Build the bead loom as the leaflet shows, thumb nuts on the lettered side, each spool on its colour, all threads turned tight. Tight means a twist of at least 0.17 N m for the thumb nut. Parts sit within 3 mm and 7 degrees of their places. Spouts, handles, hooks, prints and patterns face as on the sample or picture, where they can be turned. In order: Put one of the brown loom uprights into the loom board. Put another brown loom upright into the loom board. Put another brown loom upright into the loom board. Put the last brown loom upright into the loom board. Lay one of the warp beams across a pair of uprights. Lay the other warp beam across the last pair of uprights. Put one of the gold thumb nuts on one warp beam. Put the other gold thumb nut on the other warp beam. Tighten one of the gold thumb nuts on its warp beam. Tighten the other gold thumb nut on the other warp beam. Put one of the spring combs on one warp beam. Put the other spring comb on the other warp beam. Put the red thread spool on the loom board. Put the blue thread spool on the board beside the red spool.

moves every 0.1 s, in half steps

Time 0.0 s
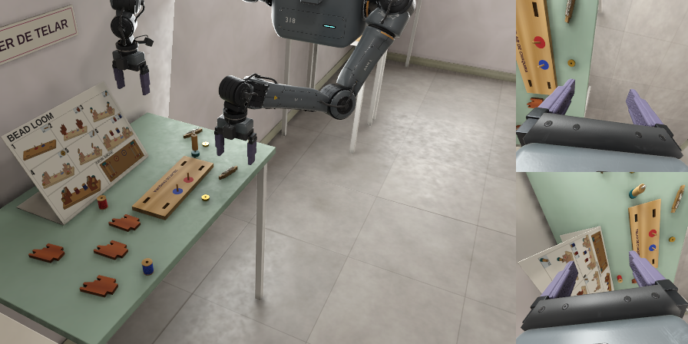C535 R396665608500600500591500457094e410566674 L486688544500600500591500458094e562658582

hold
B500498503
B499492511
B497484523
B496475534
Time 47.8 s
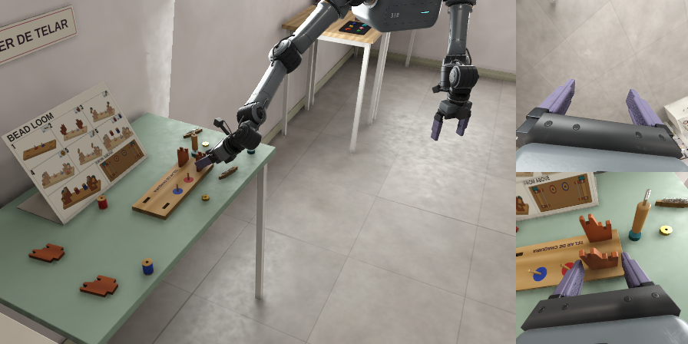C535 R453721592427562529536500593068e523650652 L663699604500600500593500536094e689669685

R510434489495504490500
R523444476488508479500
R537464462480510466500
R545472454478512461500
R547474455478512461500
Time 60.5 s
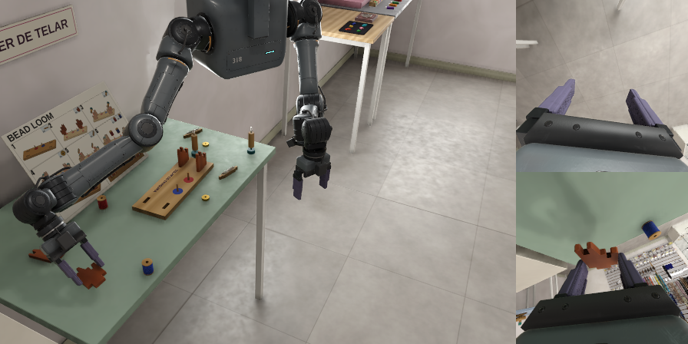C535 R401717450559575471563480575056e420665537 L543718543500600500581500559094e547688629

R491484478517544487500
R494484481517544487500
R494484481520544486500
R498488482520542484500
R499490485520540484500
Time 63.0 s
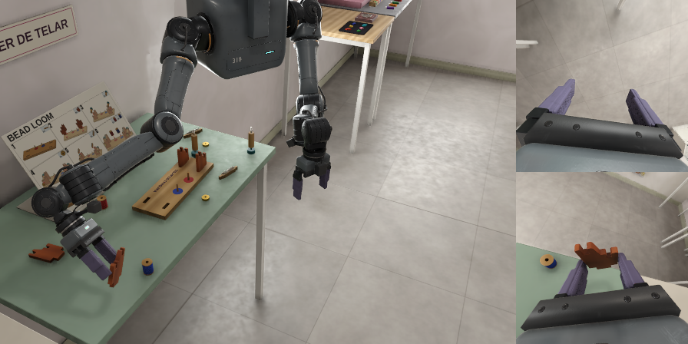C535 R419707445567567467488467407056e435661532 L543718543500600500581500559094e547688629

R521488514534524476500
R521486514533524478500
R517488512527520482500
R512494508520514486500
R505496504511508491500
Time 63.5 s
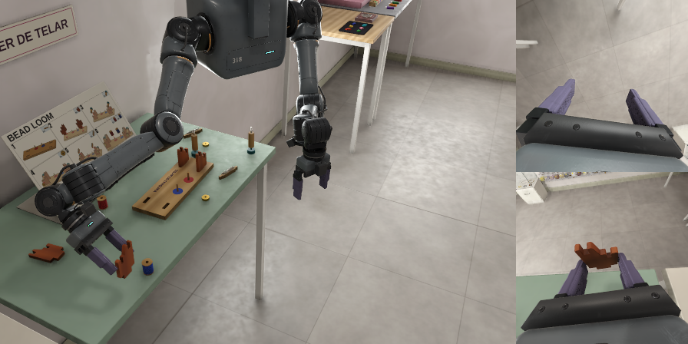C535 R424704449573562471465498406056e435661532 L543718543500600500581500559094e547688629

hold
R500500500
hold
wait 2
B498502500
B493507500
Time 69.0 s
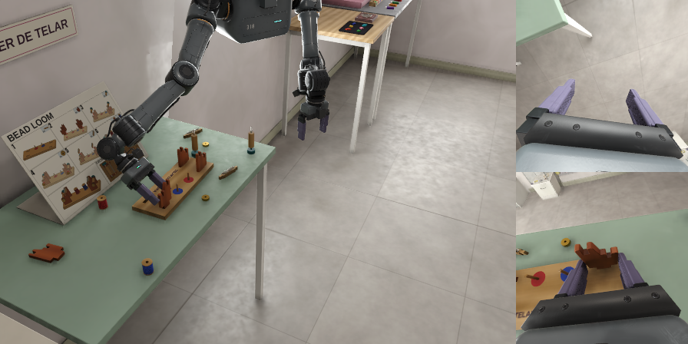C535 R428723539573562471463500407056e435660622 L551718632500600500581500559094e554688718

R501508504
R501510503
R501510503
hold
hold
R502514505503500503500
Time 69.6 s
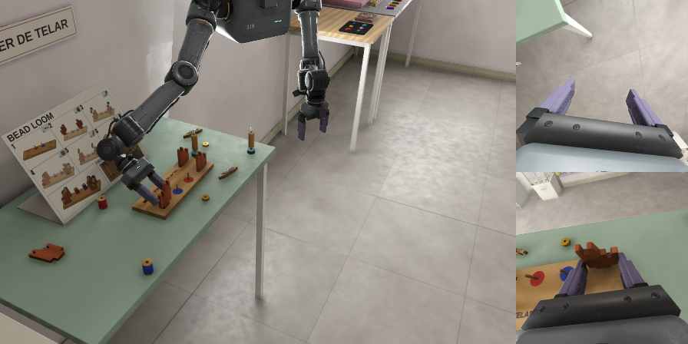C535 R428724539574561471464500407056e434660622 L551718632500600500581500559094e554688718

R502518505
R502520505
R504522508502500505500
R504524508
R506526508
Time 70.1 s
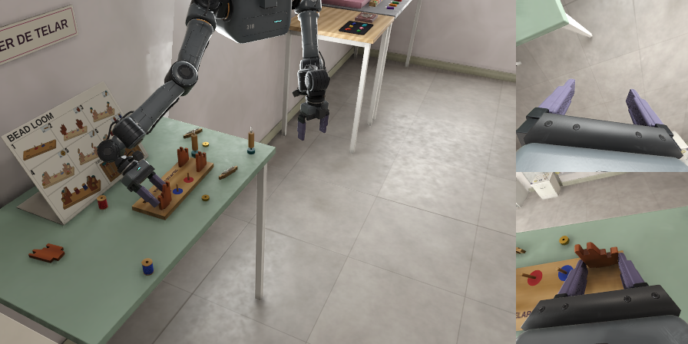C535 R428726539573562471463500407056e434660622 L551718632500600500581500559094e554688718

R506524508
R505524510
R505524510504498506500
hold
hold
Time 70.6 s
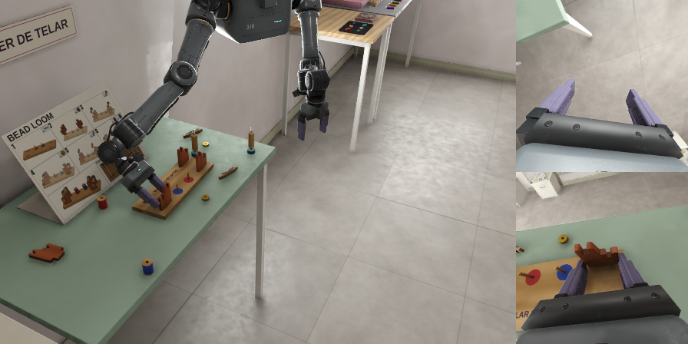C535 R428727539573562471464500407056e433660622 L551718632500600499581500559094e554688718

R502512505501500503500
R500502500500500500512
R500500500
hold
hold
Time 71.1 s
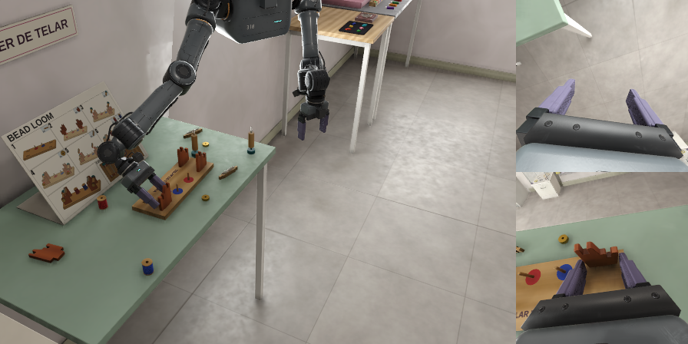C535 R428727539573562471464500407060e432659622 L551718633500600500581500559094e554688718

hold
hold
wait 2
R500482500
R497460501502500501508
R489444502502500505500
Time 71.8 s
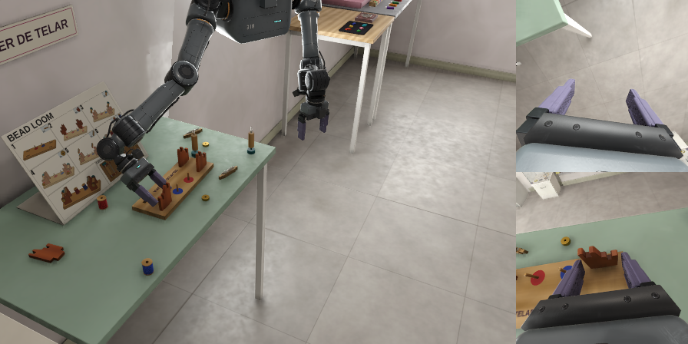C535 R428722539573562472464500407068e435659622 L551718633500600500581500559094e554688718

R478444507504498514500
R456464517509496529500
R438490525514496539500
R426502529517496544500
R424502529516494546500
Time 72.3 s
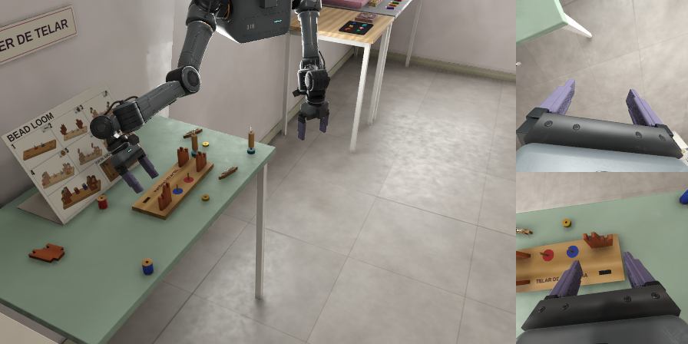C535 R415715544552583480466499406076e434664624 L551718633500600500581500559094e554688718

R424500529516494546500
R426500529517496544500
R424498529516496546500
R427496528515496543500
R440496521513496536500
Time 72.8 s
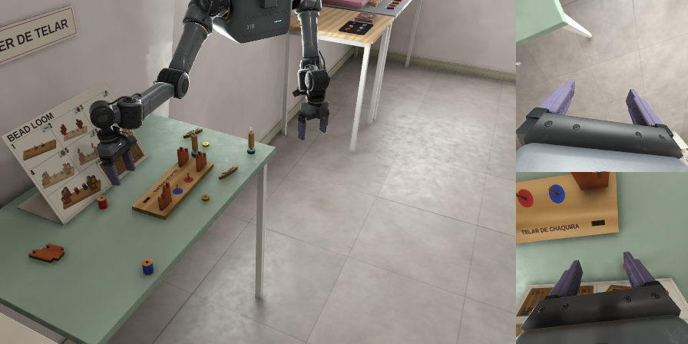C535 R394714552513599496471500404076e424668630 L551718633500600500581500559094e554688718

R456498517510496527500
R476500509
R493500502501500503500
hold
hold
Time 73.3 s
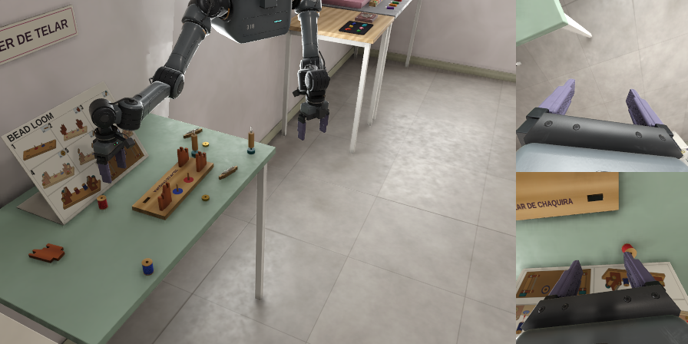C535 R388714554500600500472500404076e420668631 L551718633500600500581500559094e554688718

B501499500
B503494500
B508486500
B514476500
B520466500
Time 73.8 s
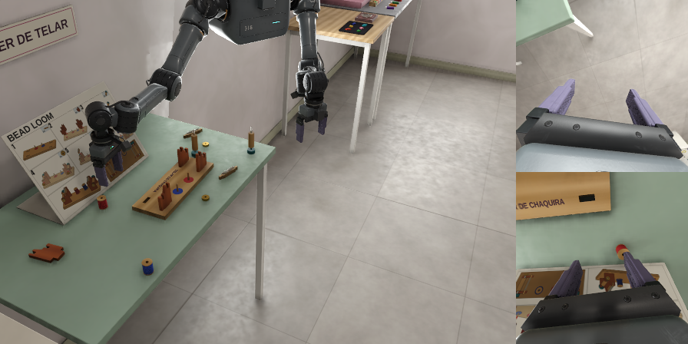C535 R385714548501600500472501404076e418668625 L548718627500600500581500559094e551688712

B524458500
R499498497 B528452499
B530447499
B532445500
B532445500
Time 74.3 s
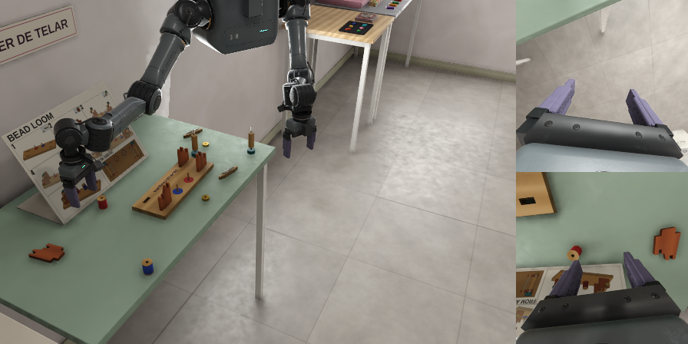C535 R374714523501600500472500404076e405668597 L537718601500600500581500559094e539688683

B531446500
B529449500
B526455499
B522462499
B517470500
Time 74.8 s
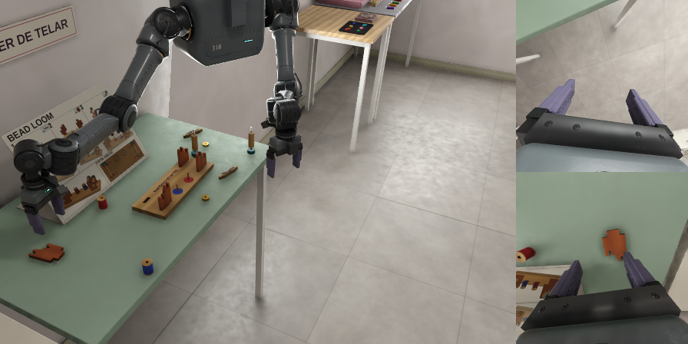C535 R359713491501600500472500404076e392668569 L522718569500600500581500559094e526688655

B512479500
B506489500
hold
hold
hold
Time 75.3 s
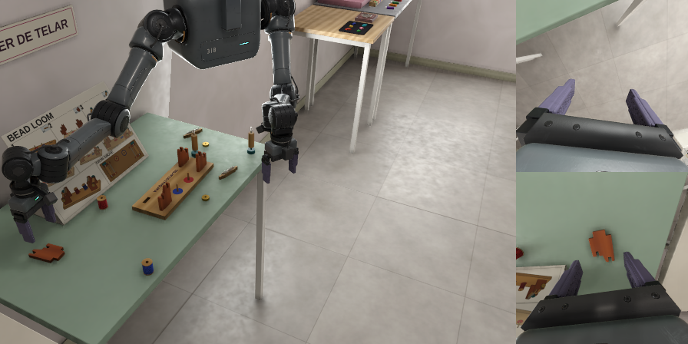C535 R356714486501600500472501404076e389668562 L520718564500600500581500559094e523688649

hold
hold
hold
hold
R500512500
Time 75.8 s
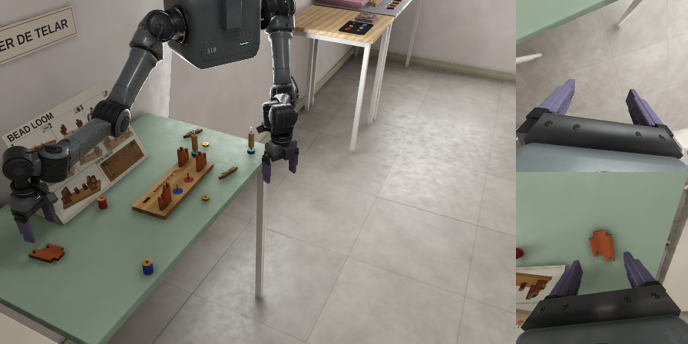C535 R356714485501600500472500404076e389668563 L520718564500600500581500559094e523688649

R502524501
R504536499
R503542499
R501538498499500502500
R502528501
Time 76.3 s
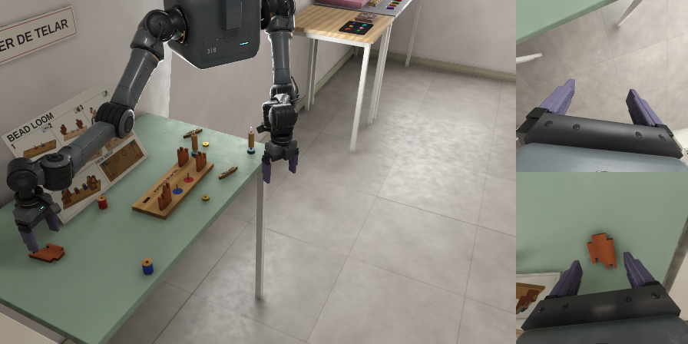C535 R357722485501600500472501404076e393669562 L520718564500600500581500559094e523688649

R502516501
hold
hold
hold
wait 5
R497500501
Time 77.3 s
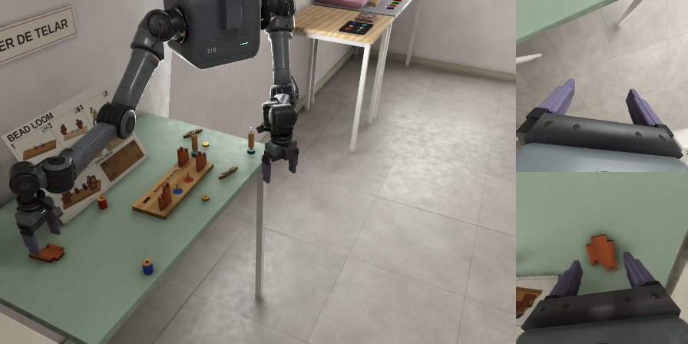C535 R357725485500600500472500404076e394670562 L520718564500600500581500559094e523688649

hold
hold
hold
R500520500
R500542500
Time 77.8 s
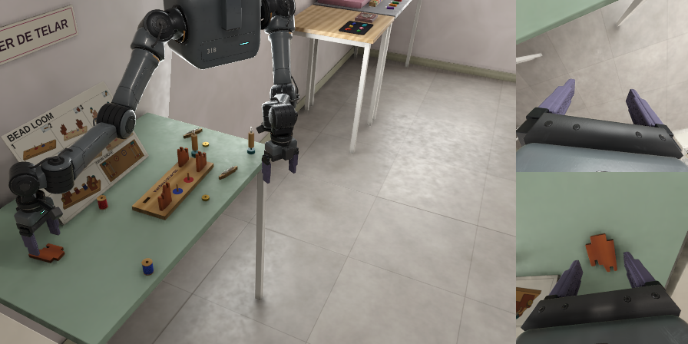C535 R356726485500600500472500404076e394670562 L520718564500600500581500559094e523688649

R502548501
R502542501
R500526500
R500508500
hold
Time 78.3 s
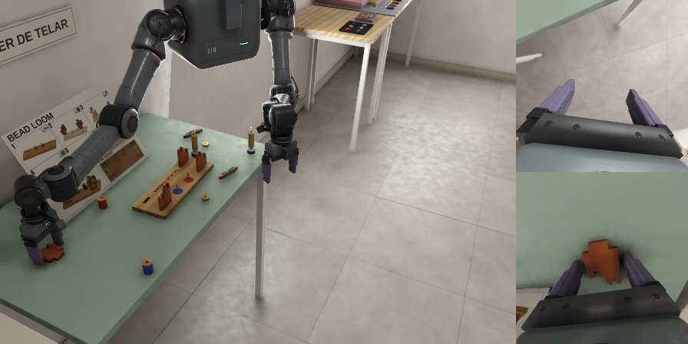C535 R357735485500600500472500404076e396669561 L520718564500600500581500559094e523688649

R500500500500500500460
R500500500500500500460
R500500500500500500460
hold
R500500500500500500460
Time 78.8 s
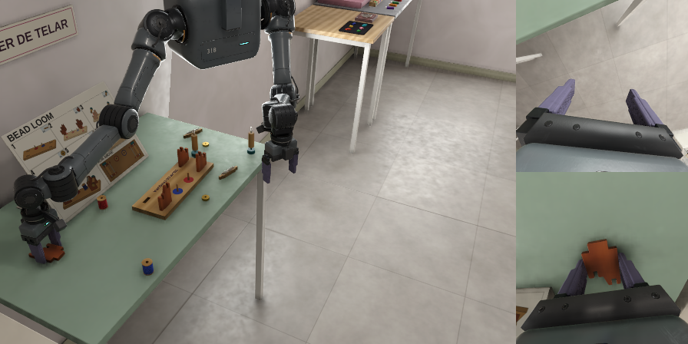C535 R357735485500600500472500404056e396669561 L520718564500600500581500559094e523688649

R500500500500500500490
R500500500500500500490
R500500500500500500490
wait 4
R500480500 L511502491495500496500
R500460500 L524504481487498494500
R498454499 L531504473484498492500
R500458500 L533504471482498490500
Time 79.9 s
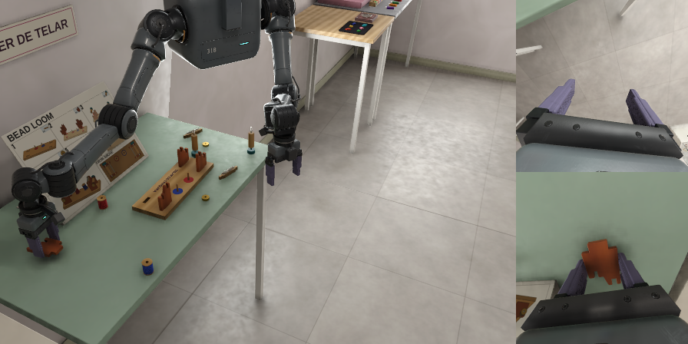C535 R357729485500600500472500404056e394670562 L524718560504600492580501559094e524688649

R500474500 L536504470482498490500
L536502470482500490500
L533502473482500490500
L526504479486498491500
L515502488491498495500
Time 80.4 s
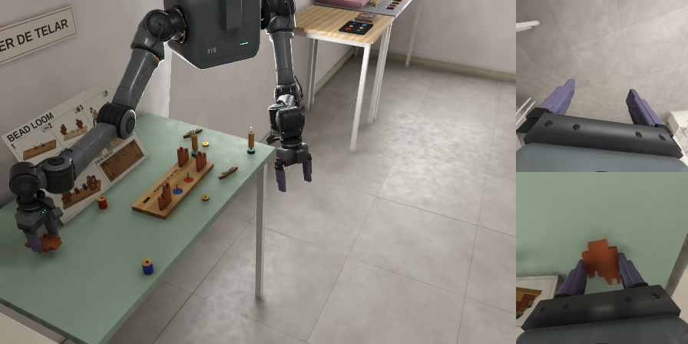C535 R357725486500600500472500404056e394670562 L533719553514596477580503560094e527689651

L504500495
hold
hold
R500498500
R500494500 L500494500
R500486500e500486500 L500486500e500484500
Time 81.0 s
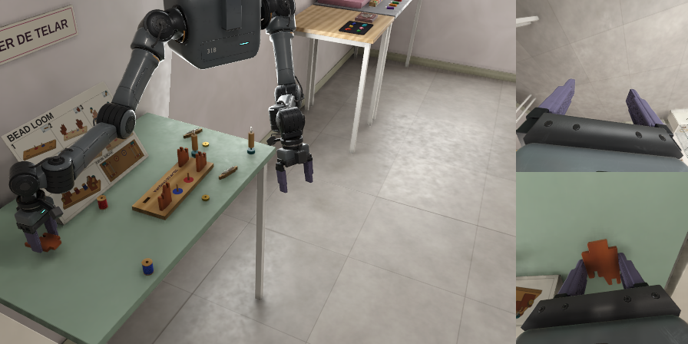C535 R357725486500600500472500404056e393670562 L533719552514596476580503560094e528689651

R500476500e502474501 L500476500e498472499
R500466500e502464501 L501466498e498464499
R500458500e500462500 L500458500e500460500
R500450500e497458501 L500450500e503456499
R500450500e497458501 L500450500e503456499
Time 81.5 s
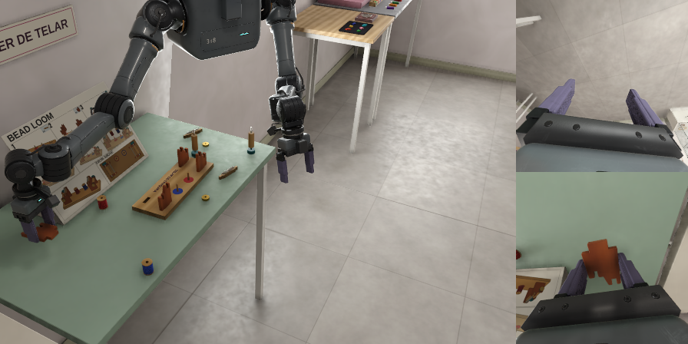C535 R357714486500600500472500404056e393660562 L533708552514596476580503560094e528679651

R500452500e498458499 L500452500e501456498
R500456500e500458500 L500456500e501458498
R500458500e500458500 L500458500e500460500
R500462500e503458499 L500462500e497460501
R500462500e503458499 L500462500e498460499
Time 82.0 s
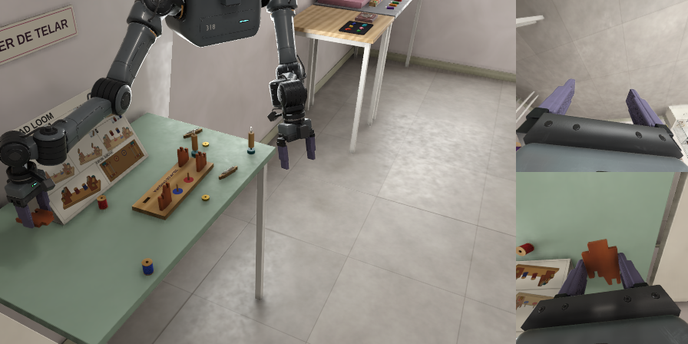C535 R357702485500600500472500404056e393648562 L533696552514596476580503560094e528667651

R500460500e500460500 L500458500e500460500
R500460500e500462500 L500460500e500460500
R500460500e500460500 L500460500e500460500
R500462500e500460500 L500462500e498460499
R500460500e500460500 L500460500e498460499
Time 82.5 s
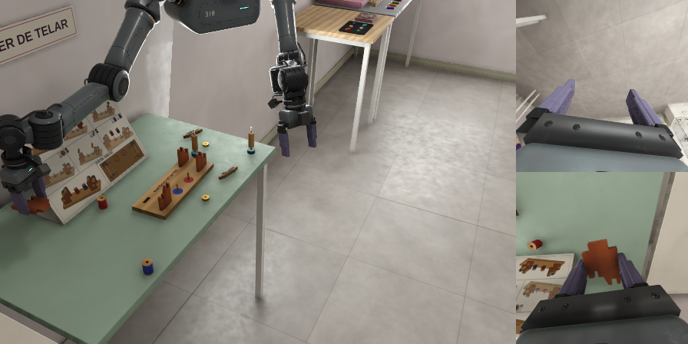C535 R357691485500600500472500404056e393637562 L533685552514596476580503560094e528656651

R500460500e500460500 L498460499e498460499
R500460500e500460500 L500460500e498460499
R500462500e500460500 L500462500e498460499
R500462500e500460500 L500462500e500460500
R500458500e500460500 L500460500e500460500
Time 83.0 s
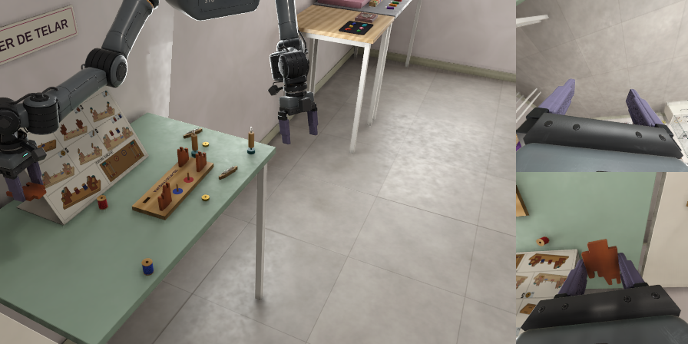C535 R357680486500600500472500404056e393626562 L533674552514596476580503560094e528645651

R500458500e500460500 L500460500e500460500
R500460500e500460500 L500460500e500460500
R500466500e503460499 L500464500e497460501
R500474500e504460499 L501474498e495464502
R500484500e504474499 L500484500e497476503
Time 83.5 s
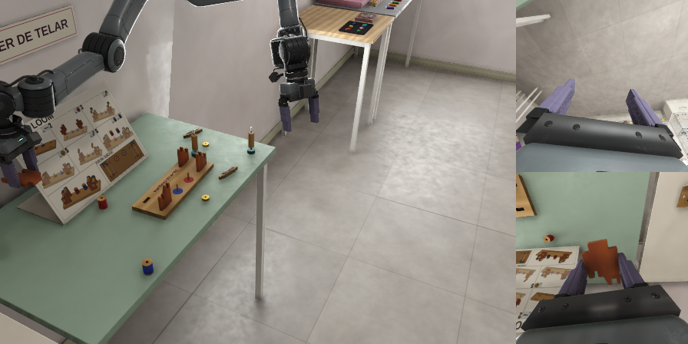C535 R357670485500600500472500404056e393615562 L533664552514596476580503560094e528634651

hold
hold
hold
hold
hold
R500498500 B499501500
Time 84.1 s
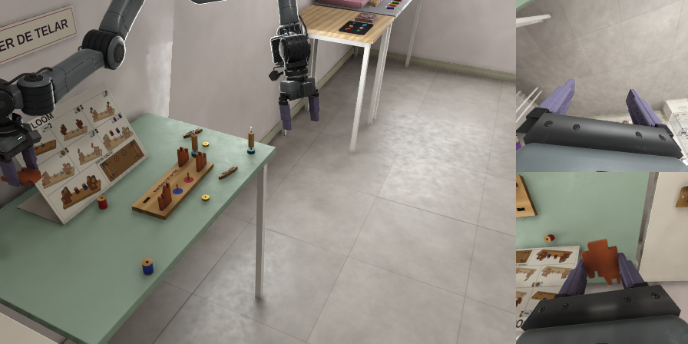C535 R357669485500600500472500404056e394614562 L533663552514596476580503560094e528633651

B495508500
B489521500
B482534500
B477542500
B475544500
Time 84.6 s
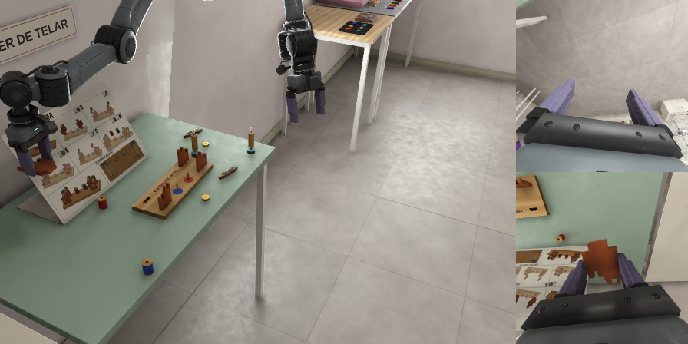C535 R363669499500600500472500404056e400614576 L540663566515596476580503560094e534633665

B478540500
B484530500
B492515500
hold
hold
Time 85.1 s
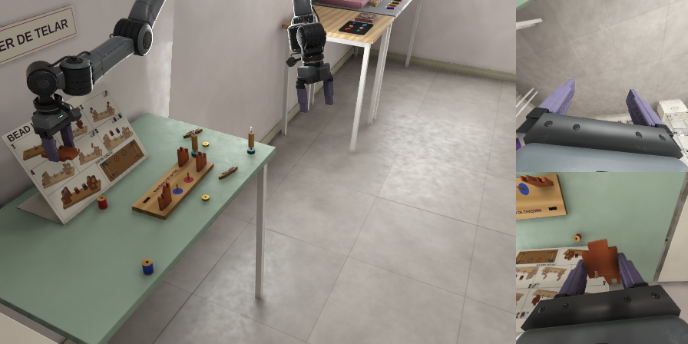C535 R370669513500600500472500404056e407614590 L547663580514596476580503560094e541633679

hold
hold
hold
R500500500500498500500
R506500502501488503500 L500500500
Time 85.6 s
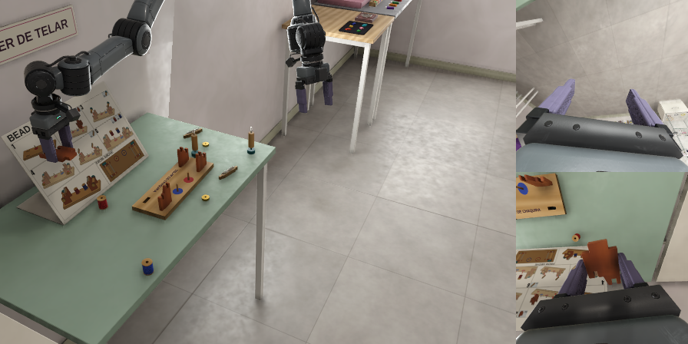C535 R370669512500600500474500403056e406614589 L546663579514596476580503560094e540633678

R511502504504476506500
R515504505506464508500
R518502504507456511500
R519504507509452511500
R521504507509450511500
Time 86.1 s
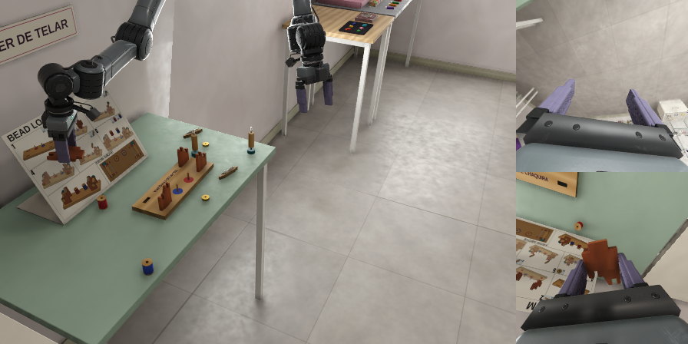C535 R374670514489599505512506401056e406618593 L546663579514596476580503560094e540633678

R520502505507450511500
R520504505507450509500
R521504507507450509500
R523506508507452511500
R525506509509452511500
